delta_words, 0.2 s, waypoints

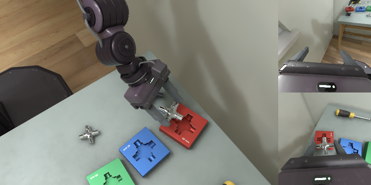R 57 667 325, 58 75 -32, -48 0 -88, 61. L -317 555 907, 73 59 -34, -55 22 -80, 110. Camera 742, -3 87 49, 100 3 0

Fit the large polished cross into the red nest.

R right 21 down 5 near 7 cw 6 close 10 L right 0 tipaway 0
